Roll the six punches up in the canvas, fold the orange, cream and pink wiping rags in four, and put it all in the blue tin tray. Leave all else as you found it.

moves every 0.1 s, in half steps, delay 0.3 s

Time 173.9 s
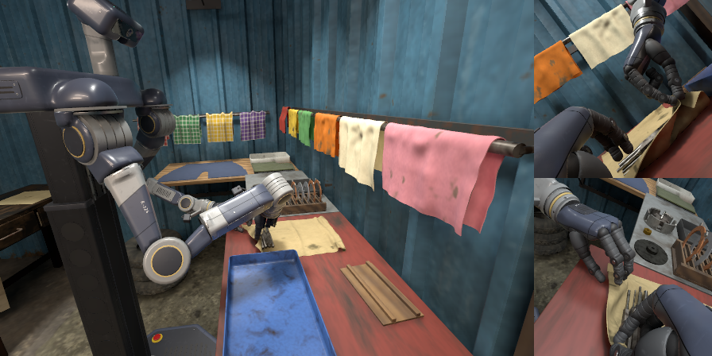C516 R490602434475597500498499600000t516542623i517555624m507545563r489543556l478542551e447577368 L477607462569571484431571516031t515476624i524430625m506430626r490460566l479461559e355572504

L513498498
L506500499
L502500498
hold
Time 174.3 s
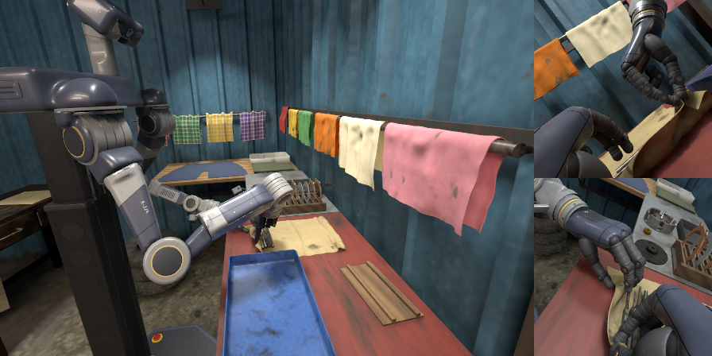C516 R490602434475597500498499600000t516542623i517555624m507545563r489543556l478542551e447577368 L482608461569571484431571516031t515477624i524430625m506430625r490460566l479461559e358575501

hold
L496498499
hold
L493498496
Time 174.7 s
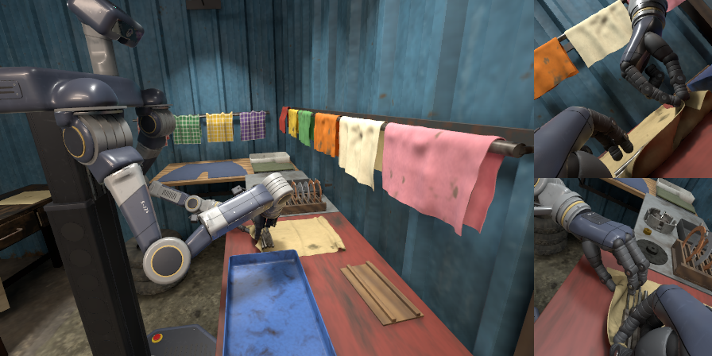C516 R490602434475597500498499600000t516542623i517555624m507545563r489543556l478542551e447577368 L484608461569571484431571516031t515477624i524430625m506430625r490460566l479461559e359576501

L489500492t500499500m500501500
R498498500 L490500488
L495500487
L498500487t500495499i499503499m500502499
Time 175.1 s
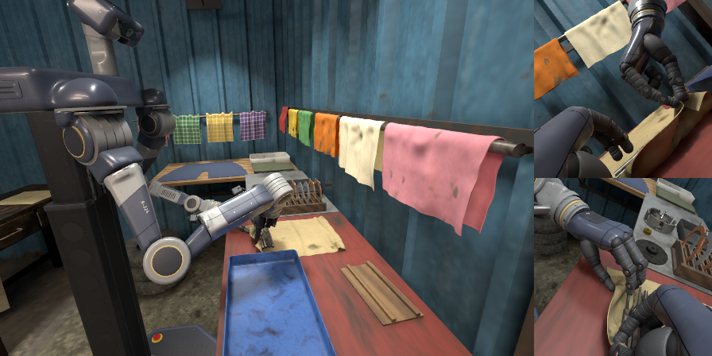C516 R490602434475597500498499600000t516542623i517555624m507545563r489543556l478542551e447577368 L483608460569571484431571516031t515477624i524430625m506430625r490460566l479461559e359575500

L502500490t499500500i499500500m500501500
L503500495t500500501i500501500
L503500496t500502501
Lm500499500
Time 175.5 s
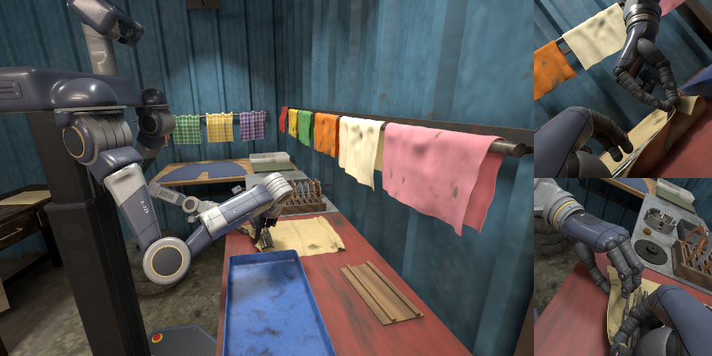C516 R490602434475597500498499600000t516542623i517555624m507545563r489543556l478542551e447577368 L482608458569571484431571516027t515474624i524431625m506432625r490460566l479461559e358575498

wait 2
Lt500494499i500504500m500505500
Lm500505500
Lt500494500i500504500m500505500
Lt500496500i500504500m500505500
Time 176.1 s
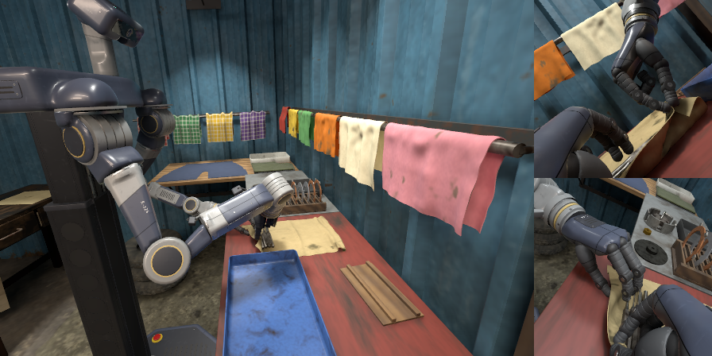C516 R490602434475597500498499600000t516542623i517555624m507545563r489543556l478542551e447577368 L483608457569571484431571516029t515475625i524432625m506431625r490460566l479461559e359576497

Li500504500m500505500
Lt500496500i500504500m500505500
Lt500496500i500504500m500505500
Lt500496500i500504500m500505500
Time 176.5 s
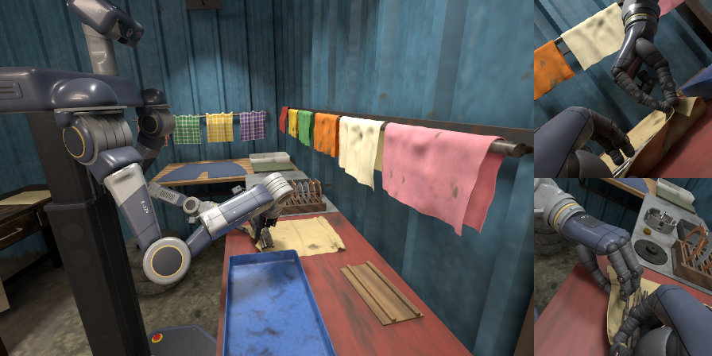C516 R490602434475597500498499600000t516542623i517555624m507545563r489543556l478542551e447577368 L483608457569571484431571516017t515469624i524436625m506437625r490460566l479461559e359576497

Lt500496500i500505500m500505500
Lt500496500i500505500m500505500
Lt500496500i500505500m500505500
Lt500496500i500505500m500505500
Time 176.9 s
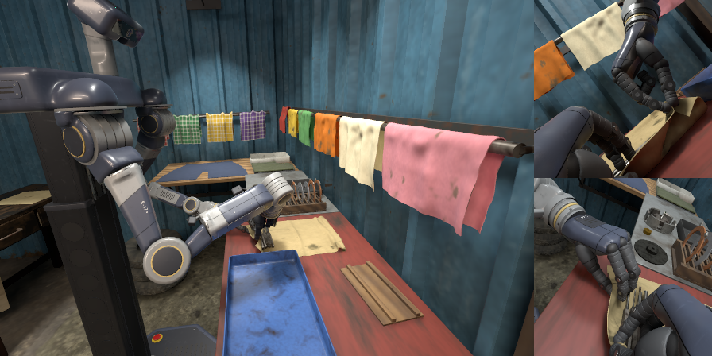C516 R490602434475597500498499600000t516542623i517555624m507545563r489543556l478542551e447577368 L483608457569571484431571516007t515465624i524441625m506443625r490460566l479461559e359576497

Lt500495500i500505500m500505500
Lt500494500i499506499m500505499
Lt500493499
Lt500492497m500505497
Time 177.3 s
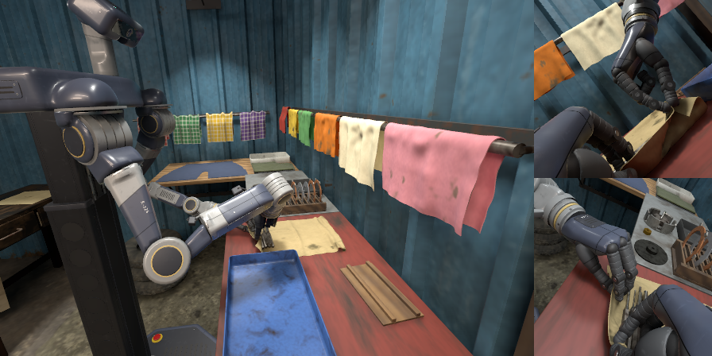C516 R490602434475597500498499600000t516542623i517555624m507545563r489543556l478542551e447577368 L483608457569571484431571516000t515461625i524447626m506449626r490460566l479461559e359576497

Lt501481492i497510496m499511494r500500498l500500498
Lt503471487i495515494m498515491r500500497
Lt503467485i495516493m496516491r500500497l501500497
Lr500500497
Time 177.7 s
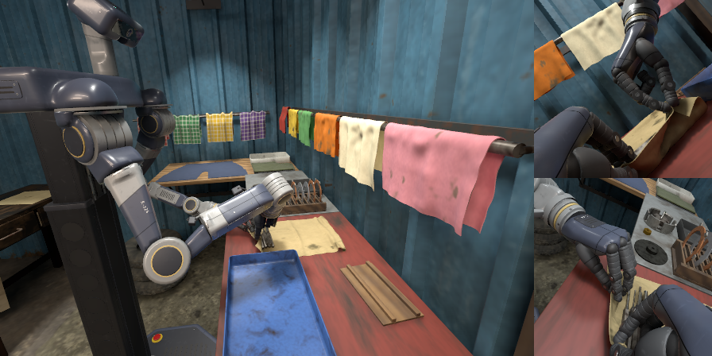C516 R490602434475597500498499600000t516542623i517555624m507545563r489543556l478542551e447577368 L483608457569571484431571516000t515461626i525449626m507450627r490460566l479461559e359576497

Li497516493r500500497l501499498
Lr500500497l500500498
Lr500500497l500500498
Lm497515491l500500498
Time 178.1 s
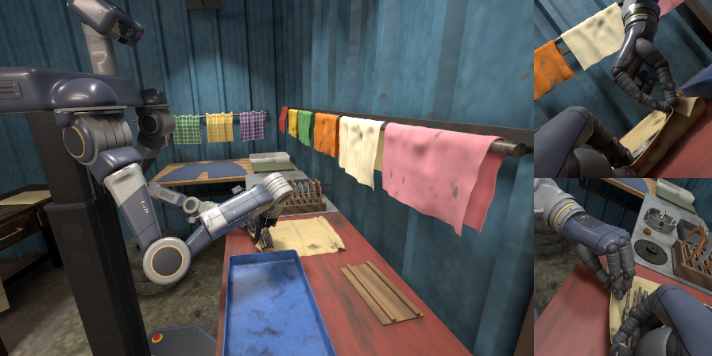C516 R490602434475597500498499600000t516542623i517555624m507545563r489543556l478542551e447577368 L483608457569571484431571516000t514461625i519449626m507452626r490460562l479461556e359576497

Lr500499497l500499498
Ll500499498
hold
Lr500499499l500499499
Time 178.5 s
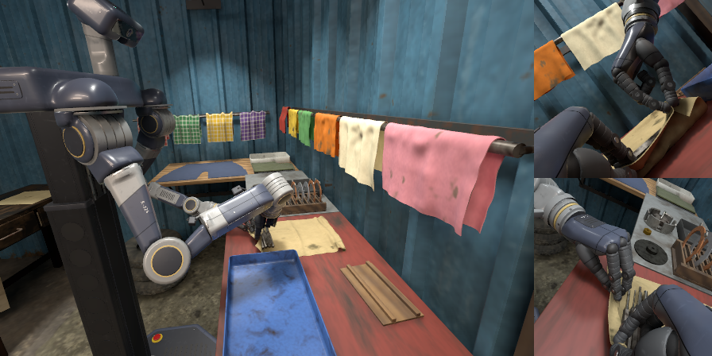C516 R490602434475597500498499600000t516542623i517555624m507545563r489543556l478542551e447577368 L483608457569571484431571516000t514461625i523450626m507452626r490460559l479461554e359576497

hold
Lr499499499l500499499
Lr499499499
Lr499498499
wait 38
L500498500500500502500
R498498500502500502500 L500496500499500504500
R500498500505500503500 L504494503498502508500
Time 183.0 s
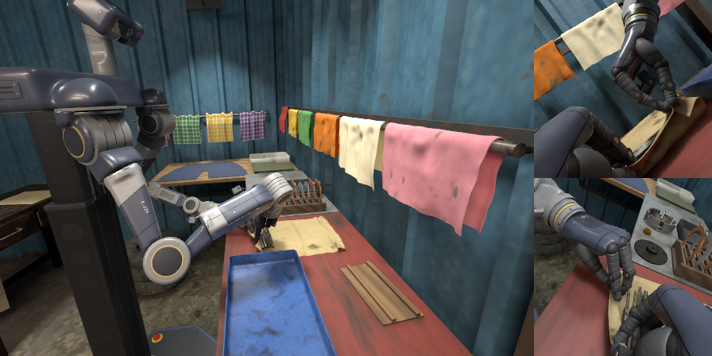C516 R490602434475597500498499600000t516542623i517555624m507545563r489543556l478542551e447577368 L483608457569571484431571516000t514461625i523451625m506452626r490457556l478458551e359576497

R502498498506498501500 L505492503500504512500
R502500498508498502500 L507490504499506516500
R502500498508500502500 L507488504498506518500
R504498501507500504500 L509488504498506518500
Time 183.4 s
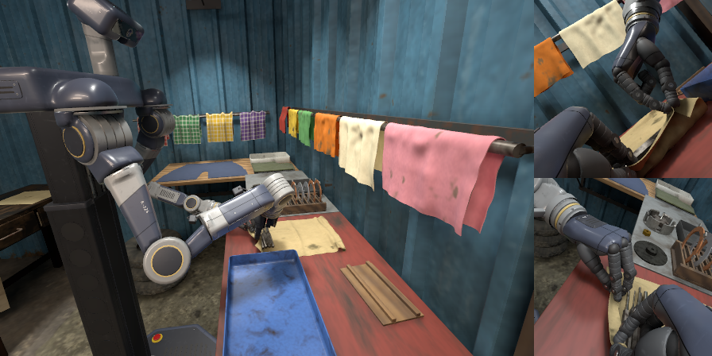C516 R490602434473596502498497600000t516542623i517555624m507545563r489543556l478542551e447577368 L483608457566573483429568516000t514461625i523451625m506452626r490457556l478458551e358576495

R504498501507500504500 L512488502498506518500
R506498499508500502500 L512490502498506518500
R506500499508500502500 L511492504498506518500
R506500499508500502500 L511492504500504518500
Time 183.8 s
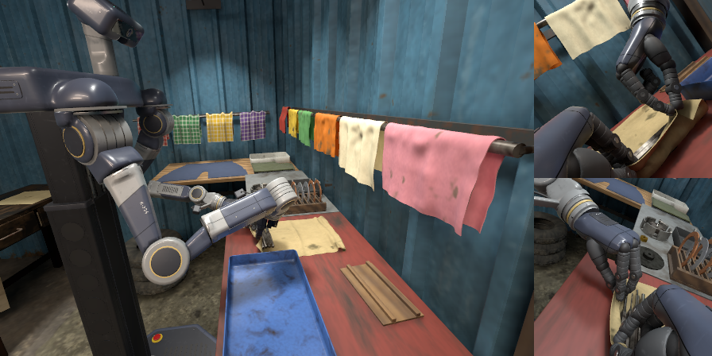C516 R491602434472596507498492600000t516542623i517555624m507545563r489543556l478542551e446577368 L485606458555581480421559519000t514461625i523451625m506452626r490457556l478458551e360577487

R506498501506500501500 L511492504500504518500
R506498501506500501500 L511494504500504520500
R506500501505502503500 L513494505500504520500
R508500502505502503500 L516496503500504518500
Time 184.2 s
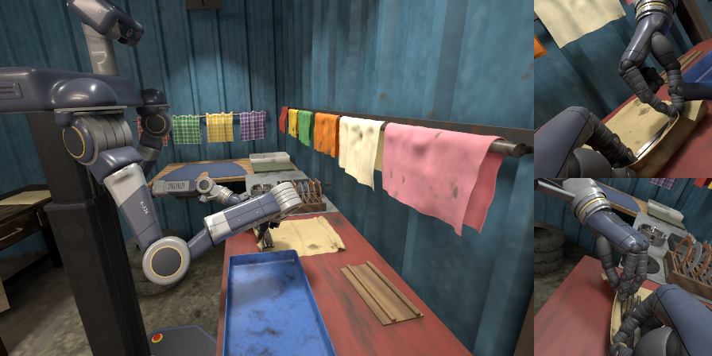C516 R493602434470594513498486599000t516542623i517555624m507545563r489543556l478542551e447576368 L488604458543588478415547522000t514461625i523451625m506452626r490457556l478458551e367580482

R510498500504502501500 L516496503502504519500
R510498500504502501500 L514496503502504519500
R510500502504502501500 L516496503502504519500
R510500502504502501500 L516496503502502519500
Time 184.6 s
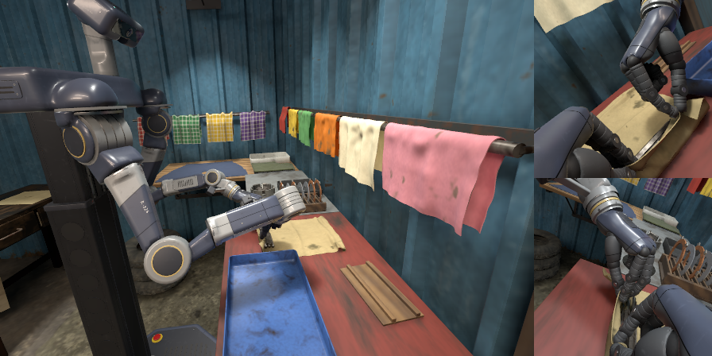C516 R495602435468593517499482598000t516542623i517555624m507545563r489543556l478542551e448576368 L490604459528593477409534525000t514461625i523451625m506452626r490457556l478458551e378584485

R512500500504502501500 L518496504500502518500
R512502500504504501500 L518496504500502518500
R512502500504504503500 L518498502502502519500
R512500500502504502500 L516498501503502517500
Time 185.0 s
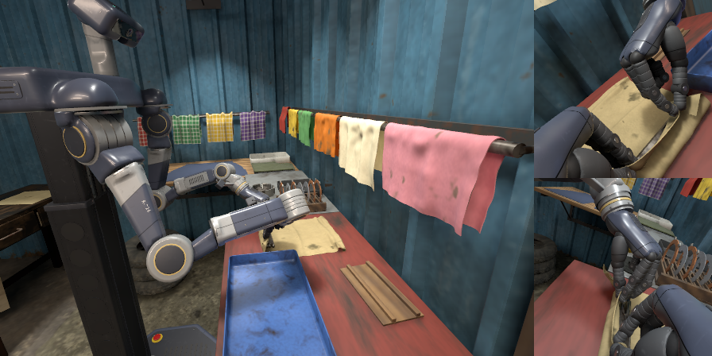C516 R497602435468592520501479598000t516542623i517555624m507545563r489543556l478542551e449575368 L493603460514597478406520527000t514461625i523451625m506452626r490457556l478458551e391587490

R512500502502504500500 L514498503503502515500
R508500502 L510498502502500511500
L506498501501500506500
R500498500
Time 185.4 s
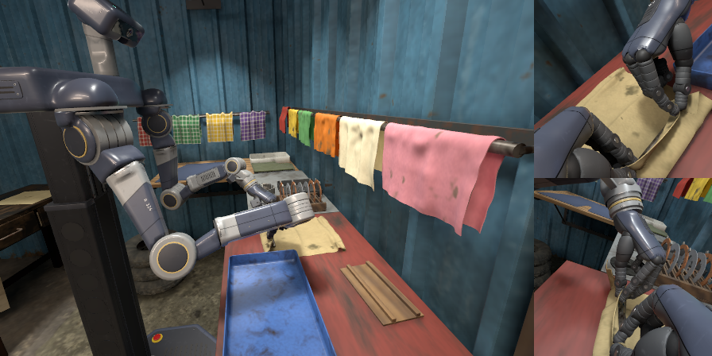C516 R501602435467591524504476597000t516542623i517555624m507545563r489543556l478542551e451574369 L498603460498598480404505529000t514461625i523451625m506452626r490457556l478458551e407587496

hold
hold
hold
hold
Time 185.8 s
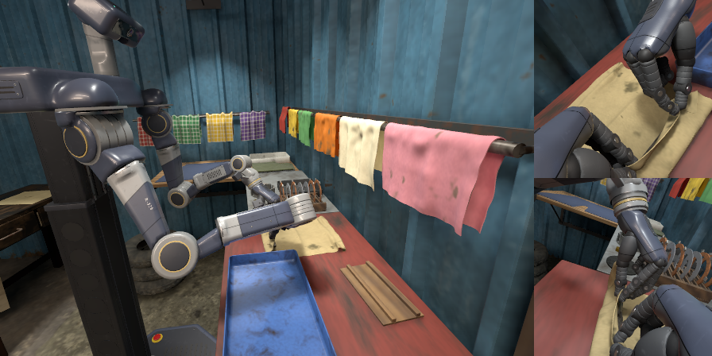C516 R502602435467591524505476597000t516542623i517555624m507545563r489543556l478542551e451574369 L499603461494598480404500529000t514461625i523451625m506452626r490457556l478458551e409587497

hold
hold
hold
hold
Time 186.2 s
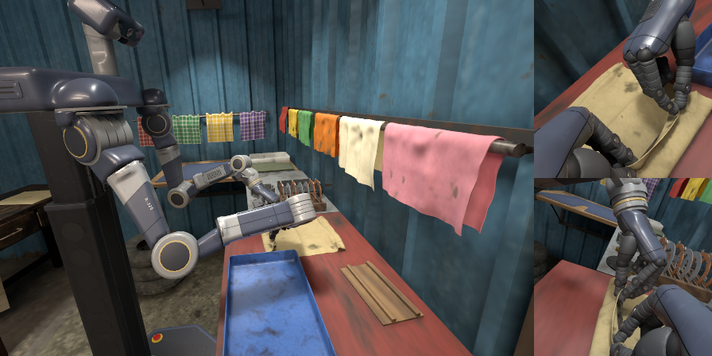C516 R502602435467591524505476597000t516542623i517555624m507545563r489543556l478542551e451574369 L499603461494598480404500529000t514461625i523451625m506452626r490457556l478458551e409587497

hold
hold
hold
hold
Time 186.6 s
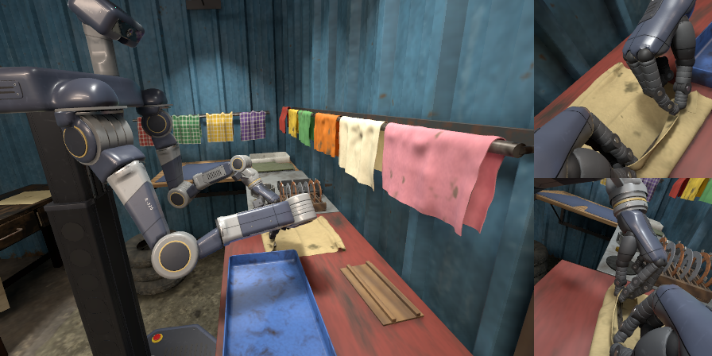C516 R502602435467591524505476597000t516542623i517555624m507545563r489543556l478542551e451574369 L499603461494598480404500529000t514461625i523451625m506452626r490457556l478458551e409587497

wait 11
R500498500 L500500500500500502500
R502500500500502500500 L504500501501500504500
R508502502 L510500502503500507500
R512502502500504502500 L514502503504500511500e539490518
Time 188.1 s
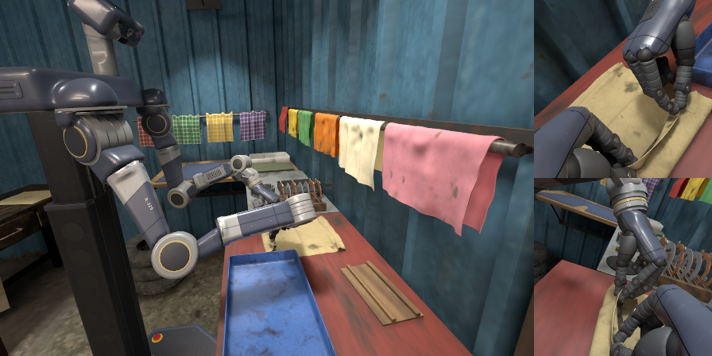C516 R502602435467591524505476597000t516542623i517555624m507545563r489543556l478542551e451574369 L499603461494598480404500529000t514461625i523451625m506452626r490457556l478458551e410587497

R514502503502504502500 L516504501503500513500
R514504501502504502500 L520504504505500515500
R516506501500506502500 L520506502505500517500
R516508501500506502500 L520506502505500517500
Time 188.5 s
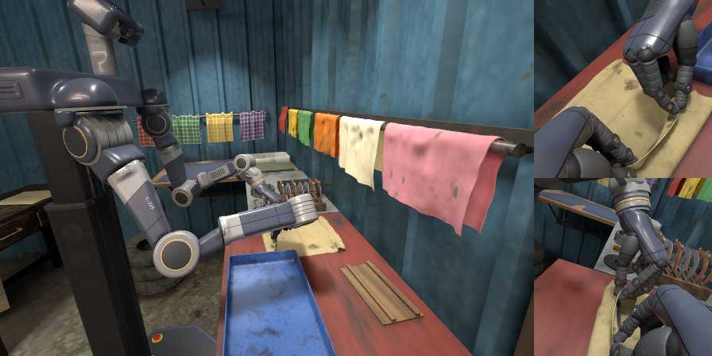C516 R504603436467591525507476597000t516542623i517555624m507545563r489543556l478542551e452573369 L501604461489598482404494529000t514461625i523451625m506452626r490457556l478458551e415586499

R514510503499506504500 L518508502505500515500
R512512502497506504500 L516508503505500515500
R512514502497506504500 L514512503505500515500
R512514500498506502500 L514512501505500515500
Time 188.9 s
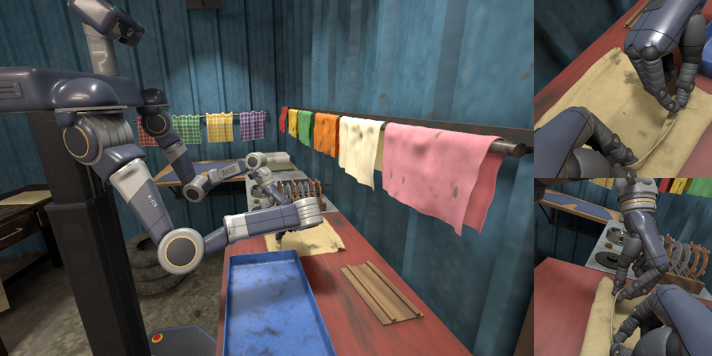C516 R508604436466590527511476596000t516542623i517555624m507545563r489543556l478542551e454572370 L505605461476596485406481529000t514461625i523451625m506452626r490457556l478458551e426582502

R508514500498506502500 L512512500503500513500
R506512501498504502500 L508510502502500511500
R502508502498502502500 L504506501503500507500
R500504500 L502504500
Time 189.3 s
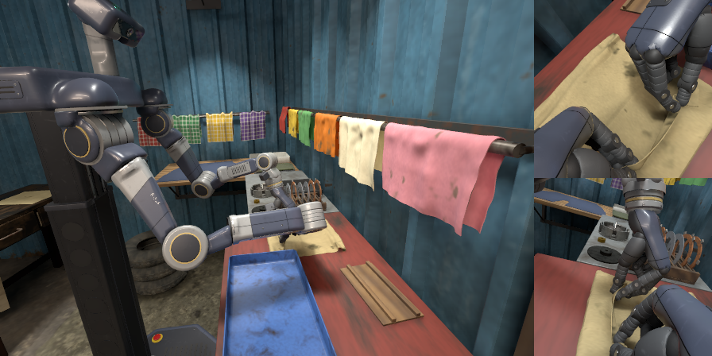C516 R511608436465590527517478596000t516542623i517555624m507545563r489543556l478542551e456571371 L509608462464593489410468528000t514461625i523451625m506452626r490457556l478458551e436577502

hold
L498500502500500500500
hold
hold
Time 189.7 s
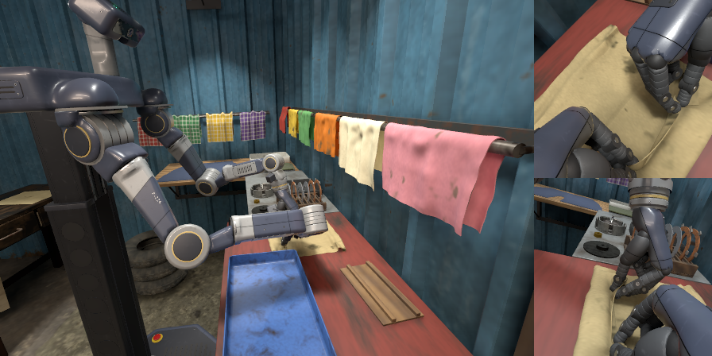C516 R512610436464589526518479596000t516542623i517555624m507545563r489543556l478542551e457571372 L510610462460591491411463527000t514461625i523451625m506452626r490457556l478458551e438576502

hold
hold
hold
hold
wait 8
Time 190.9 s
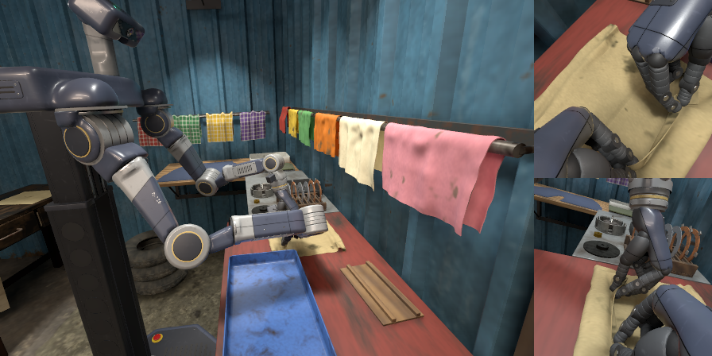C516 R512610436464590526518479596000t516542623i517555624m507545563r489543556l478542551e457571372 L510610462459591491411463527000t514461625i523451625m506452626r490457556l478458551e438576502

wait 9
Rt502518492i503481492 Lt505470486i496513494m498513492l500500501
Rt501515494i502484494 Lt503481492i498506497m499505495r500501504
Rt502514494i503485494m500500501 Lt502496498i501497500m500496499r500503508l501502505
Rt501506497i501493497m500499505r500500503l500500502 Lt501506499i504489501m500489499r500502506l501502507
R500498502t500495500i499504500m500498509r501497505l501497505 L500498500t501504500i502493500m500492500l501502506
Rt499490501i498508501m500499506r501498509l501497507 L500498500498500498500t500511500i501489499m500488500r500500502l500501504
R500496500500502500500t500487502i499512502 L502496500497500493500t500506500i500496499m500494500l500500502
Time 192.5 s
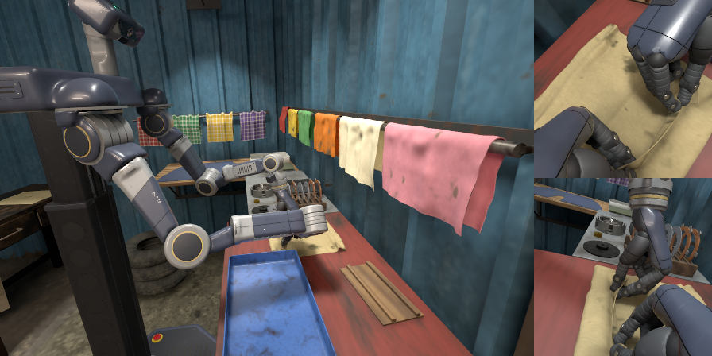C516 R512610436464590526518479596000t515541623i517554624m507545563r489543556l478542551e457571372 L510610462459591491411463527000t514460625i522449626m506450626r490458559l478459553e438576502

R500490498498504498500i499509501m500500502r500500504l500500504 L502490502498502491500t500507500i500494500m500493500r500500502
R498478498497508493500r500500502l500500502 L503478507496504489500t500505500i500495500m500496500r500500502
R498462498496516489500t500498500m499500502e475512481 L503462513495508483500
R496454497497524485500t500498500i500502500m499500502e466518479 L500454518494512480500t500503500i500497500m500498500
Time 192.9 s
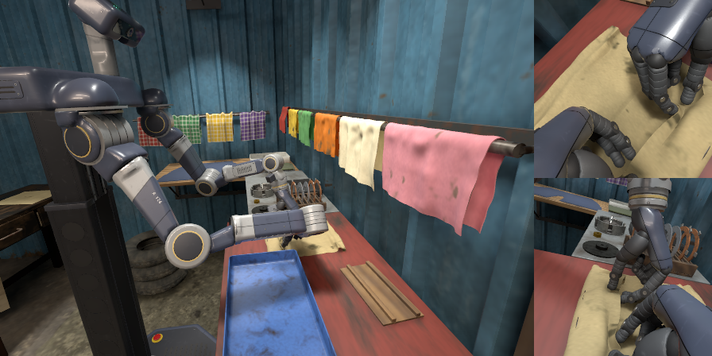C516 R513609437464590526519479596008t515531624i515563625m507544570r491540565l479539558e457571371 L510609462462592490410466527016t515469624i524438625m506437625r490460564l478461559e437576502

R492460498497526485500m500500502 L494456521493512482500
R490470500497528487500m500500502 L491466523495512483500m500499500
R487478502498528487500 L491474525495512485500t500501500m500499500
R483482503498528489500t500499500i500501500 L489478526496512489500i500499500m500499500
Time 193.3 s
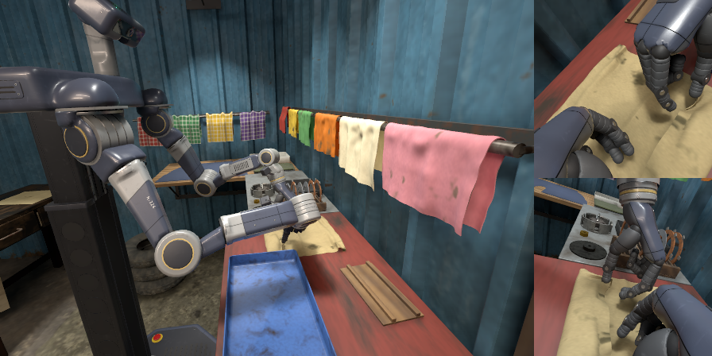C516 R513603436474593528528480594013t515527624i515566625m506543573r491540566l479539559e451574368 L511602465472595489409477534024t515473624i524433625m506433625r490460566l478461560e435577504

R481484504498530491500 L487478526496512489500
R481486504498530489500 L487480526496512489500t500501500m500499500
R479486504498528489500 L487482526496512489500
R479486504498528491500t500499500 L486482528498512489500
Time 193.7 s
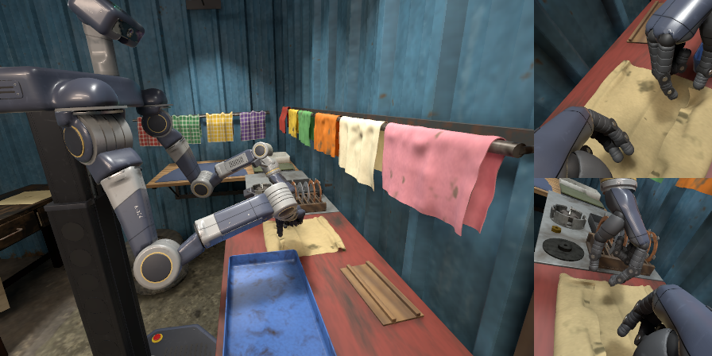C516 R511597437491595530548478585015t515526625i516568625m506543574r491540566l479539559e437581370 L510596471482598487411490544027t515474624i524432625m506432625r490460566l478461560e429579506

R481488504498530491500 L486484528498510489500
R481490504498530491500i500501500 L487484526496510489500t500501500i500499500
R479488504498530491500 L486484528498512491500
R481488504498528491500 L489484526498512491500
